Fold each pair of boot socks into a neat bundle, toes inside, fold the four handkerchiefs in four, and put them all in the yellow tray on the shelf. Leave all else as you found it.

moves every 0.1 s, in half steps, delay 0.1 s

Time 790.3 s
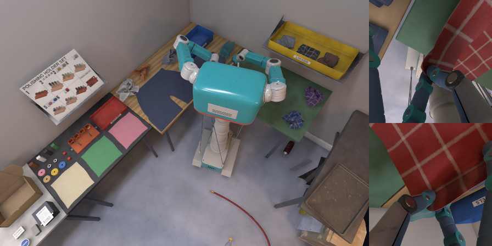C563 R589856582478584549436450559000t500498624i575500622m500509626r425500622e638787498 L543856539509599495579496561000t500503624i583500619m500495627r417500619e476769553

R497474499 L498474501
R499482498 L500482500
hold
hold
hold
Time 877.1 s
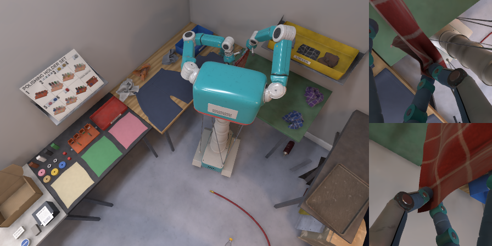C563 R609805569501586550427466560000t500494625i575500622m500505628r425500622e628711490 L567805519517598490584480450000t500507625i575500622m500499626r417500619e493765555

hold
hold
hold
hold
hold
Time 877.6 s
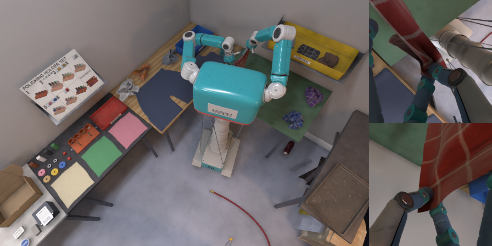C563 R609805569501586550427466560000t500494625i575500622m500505628r425500622e628711490 L567805519517598490584480450000t500507625i575500622m500499626r417500619e493765555

hold
hold
hold
hold
hold
hold
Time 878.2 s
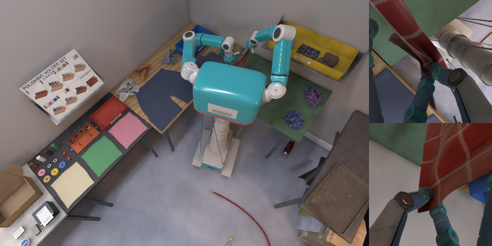C563 R609805569501586550427466560000t500494625i575500622m500505628r425500622e628711490 L567805519517598490584480450000t500507625i575500622m500499626r417500619e493765555

hold
hold
hold
hold
hold
hold
